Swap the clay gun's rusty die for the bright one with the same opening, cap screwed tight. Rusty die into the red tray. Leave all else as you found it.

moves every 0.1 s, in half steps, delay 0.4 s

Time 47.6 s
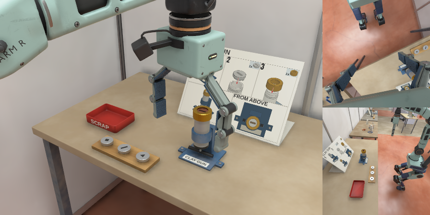C529 R511581372500600500434500575138e445531315

hold
B502502500
B507507500
B514514500
B521520500
B527525500
B531529501
B534533501
B535534500
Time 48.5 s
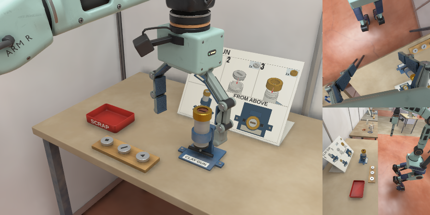C529 R511581377501600501434500575138e445531320

B535533500
B532531500
B529528501
B525524501
B520519500
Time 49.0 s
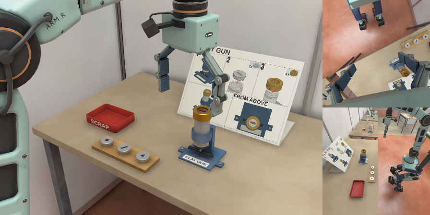C529 R513581403501600500434500575138e447531344

B514513500
B507506500
hold
hold
hold
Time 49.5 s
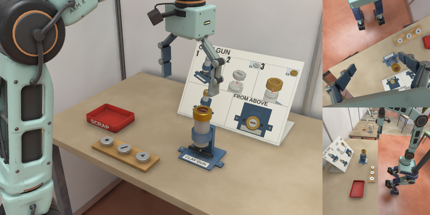C529 R514581421501600500434500575138e449531364

hold
R502504506500516500460
R505510516498538501460
R510520530498564501460
R513530542500588500460
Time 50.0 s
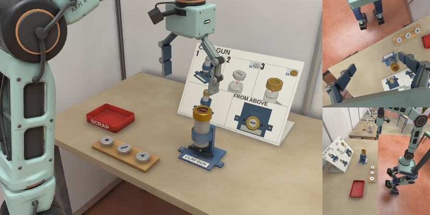C529 R515581423501600500434500575138e450531367

R517536556500600500460
R520544568500604500471
R523550573499604498500
R522548571501604497500
R522548571502604499500
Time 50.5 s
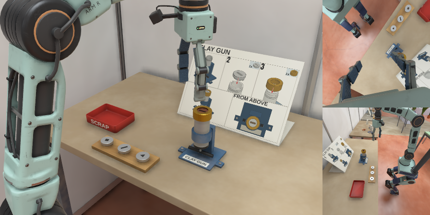C529 R517586430500600500484500599098e454532370

R520548568502602499500
R519546566501604497500
R516542558501604497500
R515536550502604499500
R516532542502602499500
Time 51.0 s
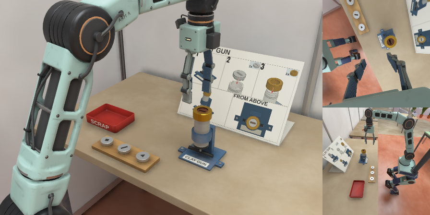C529 R524599450499600499575501567076e464538384

R510526534501600497500
R507520526499596498500
R505514516500570500500e482516538
R505510508500542500500e462518548
R500502507502524499500e458518546
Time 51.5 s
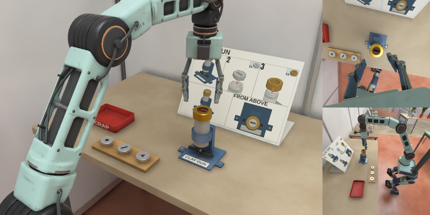C529 R528610464500600500597500474076e469546399

R500498504502512499500
hold
hold
hold
hold
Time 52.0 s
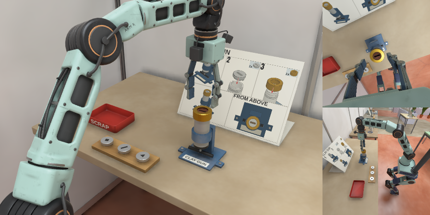C529 R529612468500600500573500431076e464552410

hold
hold
R501500497
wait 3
R500516500
R500532500
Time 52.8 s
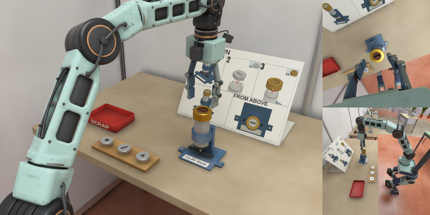C529 R529612468500600500573500431076e463552411

R503542501
R503542501
R500534500
R500520500
R500508500
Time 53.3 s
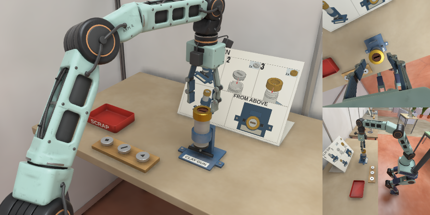C529 R530617468500600500573500431076e463552411

hold
hold
R500500500500500500460
R500500500500500500460
R500500500500500500460
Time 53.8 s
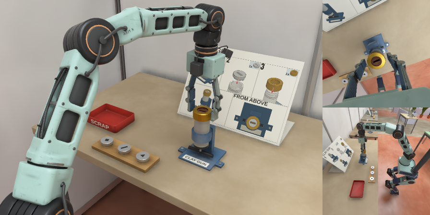C529 R530623468500600500573500431076e462552411

R500500500500500500460
R500500500500500500490
R500500500500500500490
R500500500500500500490
hold
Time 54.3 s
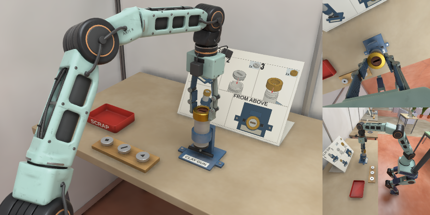C529 R530623468500600500573500431058e462552411

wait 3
R500500500500470500500
R500500500500436500500
R500500500500410500500
R500500500500396500500
R500500500501392502500
R500500500501390502500
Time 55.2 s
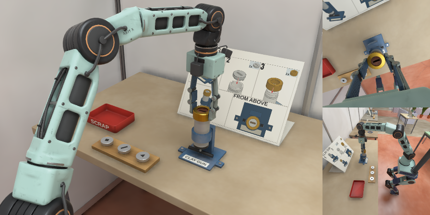C529 R530623468500600500575500433057e462552411

R500500500501390502500
R500500500501390502500
R500500500501392502500
R500500500501392502500
R500500500501392502500
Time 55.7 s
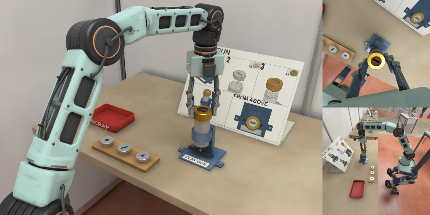C529 R530623468500600499596500527057e465550407

R500500500501390502500
R500500500501390502500
R500500500501390502500
R500500500501390502500
R501500502501392502500
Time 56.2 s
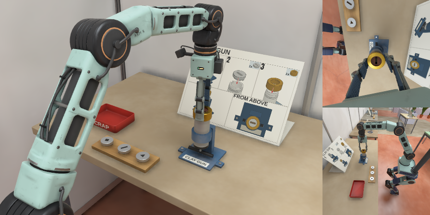C529 R530623468500600500525500597057e469549404

R501500502501392502500
R501500502501390502500
R500500500501392502500
R500500500501392502500
R501500502501390502500
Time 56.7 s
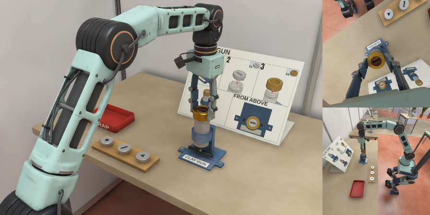C529 R530623467500600500429501570057e473549401

R501500502499390503500
R501500502499390503500
R500500500499390503500
R500500500499394503500
R500500500499392503500
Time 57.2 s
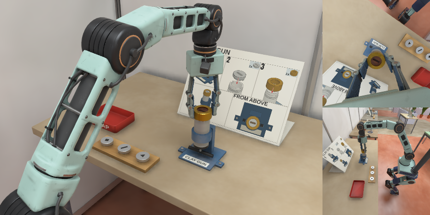C529 R530623467501600500401501484057e476549397

R500500500498392501500
R500500500498392501500
R500500500498392501500
R500500500498394501500
R500500500500404500500
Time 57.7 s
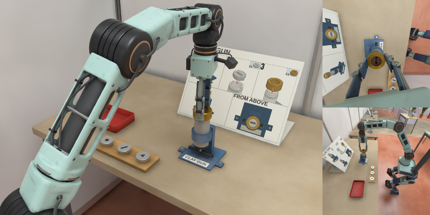C529 R530623467500600501475501403057e480550394

R500500500500424500500
R500500500500458500500
R500500500500486500500
hold
hold
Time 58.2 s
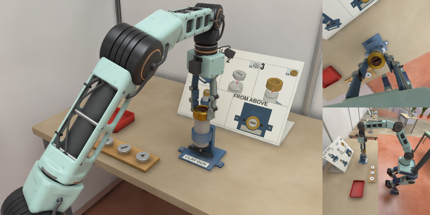C529 R530623468500600500561500421057e485552392

R500500500500500500511
hold
hold
hold
R500500500500518500500
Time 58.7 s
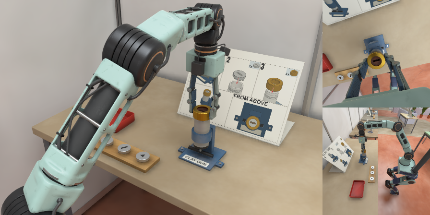C529 R530623468500600500580500440057e486552392

R500500500500548500500
R498500501499574498500
R500500500499594498500
R500500500500606500500
R502500499500610500500
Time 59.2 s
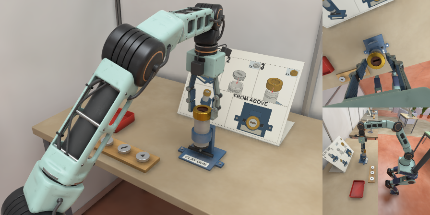C529 R530623468500600500573500432069e486552392

R500500500500608500500
R498500501499608498500
R500500500499610498500
R500500500500610500500
R500500500500608500500
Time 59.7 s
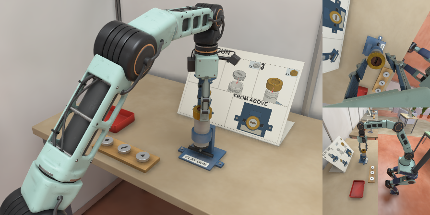C529 R530623468500600500489500401069e482550394

R500500500500606500500
R500500500500608500500
R500500500498608501500
R500500500498610501500
R500500500499610498500
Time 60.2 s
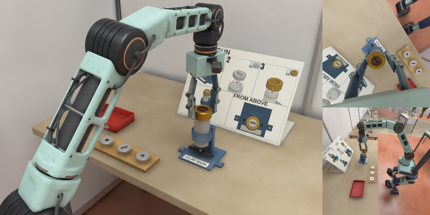C529 R530623468500600500408500460069e477549397

R500500500499608498500
R500500500500608500500
R500500500500608500500
R500498500500608500500
R500500500500610500500
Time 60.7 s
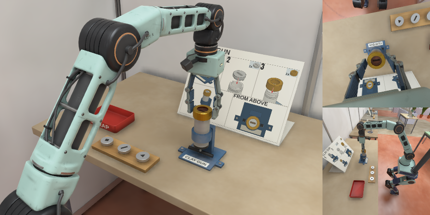C529 R530623468500600500414500551069e474549400

R500502500500608500500
R500500500497610499500
R500500500497610499500
R500500500500608500500e482502516
R500500500500608500500
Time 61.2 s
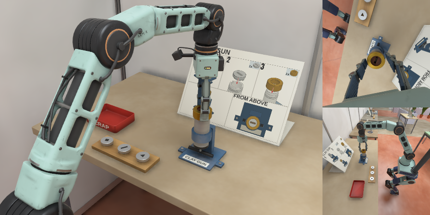C529 R530623468500600500510500599069e470549403

R500500500499608498500
R500500500499608498500
R500500500500608500500
R500500500500608500500
R500502500500602500500
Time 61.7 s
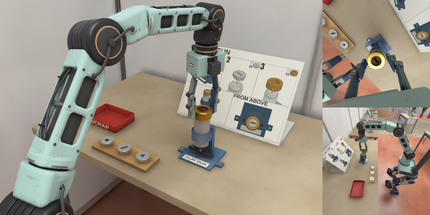C529 R530623468500600500591500541069e466550407

R500500500498586501500
R500500500497560499500
R500500500499526498500
hold
R502500499500500500500
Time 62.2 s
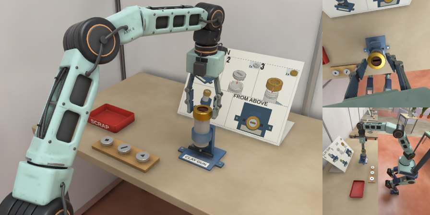C529 R530623467500600500584500446069e463551410

R500500500500500500460
R500500500500500500460
R500500500500500500460
hold
hold
R500500500500500500460
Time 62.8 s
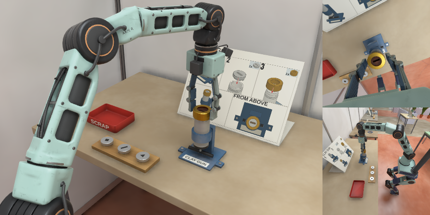C529 R530623468500600500572500431069e462552412

R500500500500500500460
R500500500500500500490
R500500500500500500490
R500500500500500500490
R500500500500482500500
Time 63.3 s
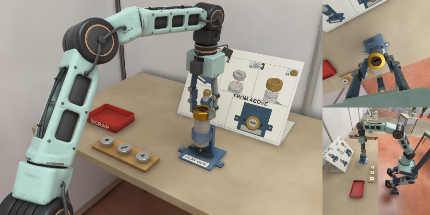C529 R530623468500600500572500431058e462552412

R500500500500452500500
R500500500501426502500
R500500500501404502500
R500500500501394502500
R500500500501392502500
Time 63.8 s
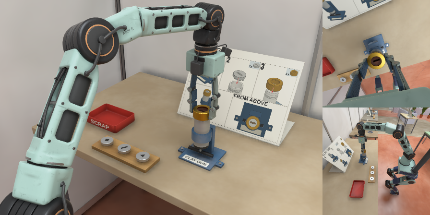C529 R530623468500600500579500439058e462552411

R500500500501392502500
R500500500501392502500
R500500500501392502500
R500500500501390502500
R500500500499392503500
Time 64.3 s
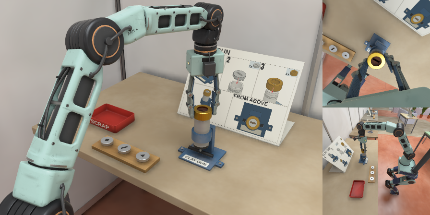C529 R530622468501600499598499518058e465550408

R500500500499394503500
R500500500499392503500
R500500500498392501500
R501500502500390500500
R501500502500390500500
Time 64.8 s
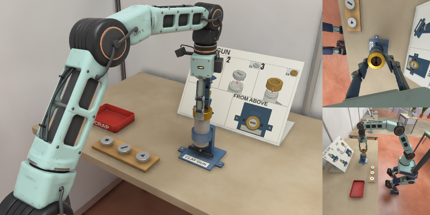C529 R530622468501600500524500597058e468549404

R501500502500390500500
R501500502500392500500
R501500502501390502500
R501500502501390502500
R501500502501392502500
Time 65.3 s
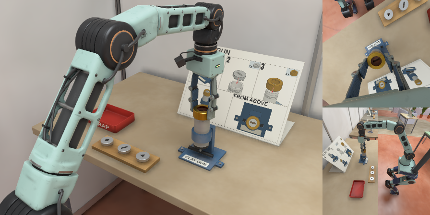C529 R530622467500600500429500570057e472549401

R501500502501392502500
R500500500501392502500
R500500500501390502500
R500500500499390503500
R500500500499390503500
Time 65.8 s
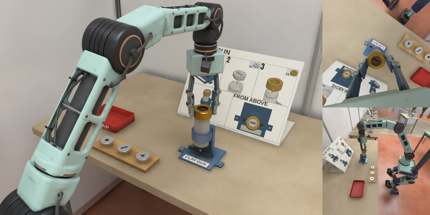C529 R530622467501600500404500473057e476549398

R500500500499392503500
R500500500498394501500
R500500500498390501500
R500500500498390501500
R500500500498400501500
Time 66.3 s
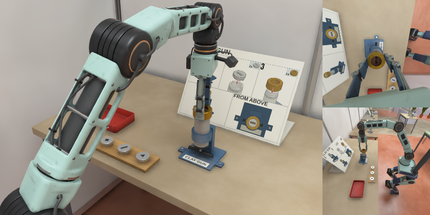C529 R530622467500600500475500403057e480549395

R500500500500414500500
R500500500500440500500
R500500500500474500500
hold
hold
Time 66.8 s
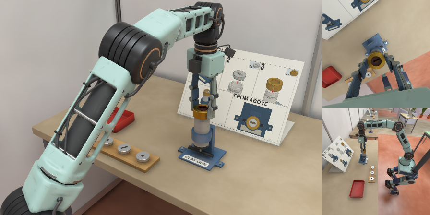C529 R530622468500600500567500426057e484551392

R500500500500500500511
hold
hold
hold
R500500500500506500500
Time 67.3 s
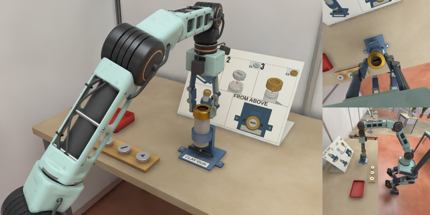C529 R530622468500600500580500440057e485551392

R500500500500532500500
R498500501500560500500
R500500500500584500500
R500500500500602500500
R500500500499606498500
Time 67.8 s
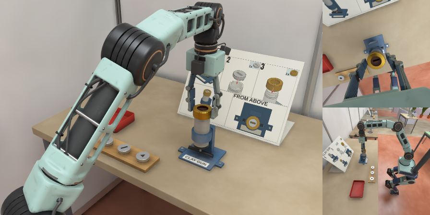C529 R530622468500600500577500436069e485551392

R500500500497608499500
R500500500500610500500
R500500500500608500500
R500498500500608500500
R500500500499608498500
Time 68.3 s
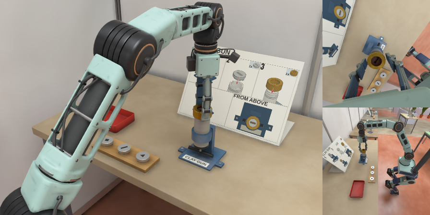C529 R530622468500600500500500400069e482550394

R500500500499608498500
R500500500500608500500
R500500500500610500500
R500500500500608500500
R500500500500608500500
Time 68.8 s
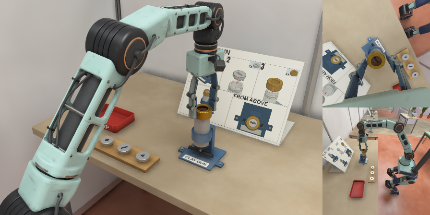C529 R530622468500600500419500442069e478549397

R500500500498610501500
R500500500498608501500
R500500500499608498500
R500500500499608498500
R498500501500608500500
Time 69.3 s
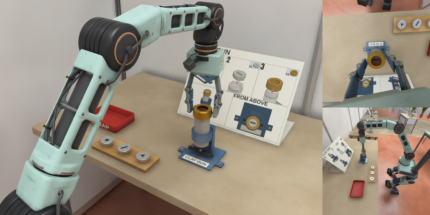C529 R530622468500600500413500550069e474549399

R500502500500608500500
R502500499499608498500
R500500500499608498500
R500500500500608500500
R500500500500610500500
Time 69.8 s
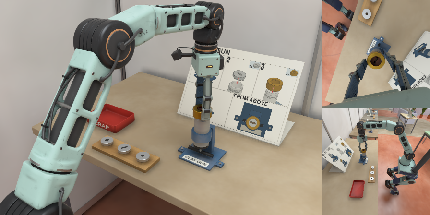C529 R530622468500600500489500599069e470549403

R500500500500608500500
R500500500500608500500
R500500500499608498500
R500500500497608499500e483508521
R498500501498608501500
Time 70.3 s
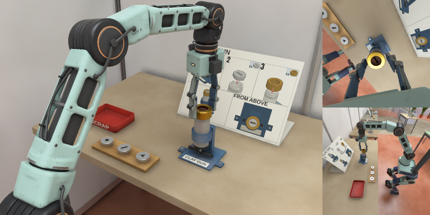C529 R530622467500600500580500560069e467550406

R500502500500592500500
R500500500500572500500
R500500500500542500500
hold
hold
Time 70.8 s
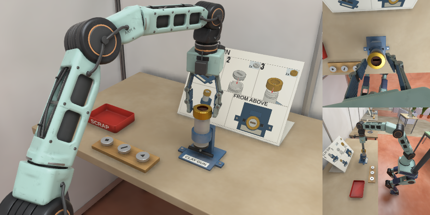C529 R530622468500600500588500453069e463551410

R500500500500500500460
R500500500500500500460
R500500500500498500460
R502500499500498500460
R500500500500500500490
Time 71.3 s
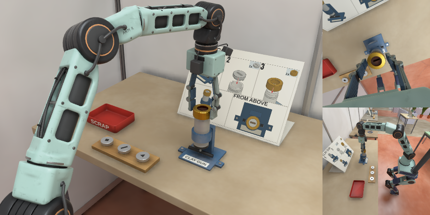C529 R530622468500600500573500432069e462552411

R500500500500500500490
R500500500500496500490
R500498500500470500500
R500498500500440500500
R500498500500414500500
